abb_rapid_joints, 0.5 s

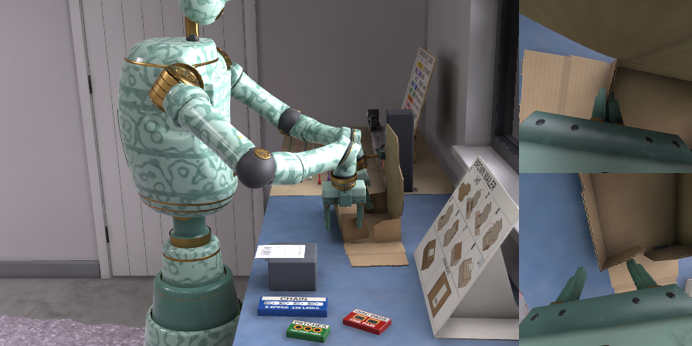R joints 57 36 -69 93 97 -98 -16, 463 -160 60, -2 17 -99, 99 12 1, 72. L joints 53 15 -65 78 64 -99 88, 537 84 31, 28 3 -96, 7 -100 -1, 2. Torso joints 382. Base. Camera 482 -1861 702, -13 95 -28, 99 13 -4
T_ROB_R: MoveAbsJ [57.4,36.3,-69.2,93.4,96.9,-97.7,-15.8], vmax, fine, tool0;
T_ROB_R: g_MoveTo 72.3;
T_ROB_L: MoveAbsJ [52.6,15.0,-64.5,77.9,64.2,-99.1,88.0], vmax, fine, tool0;
T_ROB_L: g_MoveTo 2.2;
Set_torso [382.2];
Set_base [0.0,0.0,0.0];

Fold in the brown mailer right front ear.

T_ROB_R: MoveAbsJ [58.1,30.3,-71.1,91.5,94.9,-97.7,-11.5], vmax, fine, tool0;
T_ROB_R: g_MoveTo 8.8;
T_ROB_L: MoveAbsJ [52.1,14.5,-65.1,76.2,63.8,-97.7,86.5], vmax, fine, tool0;
T_ROB_L: g_MoveTo 0.0;
Set_base [0.2,-0.1,0.0];
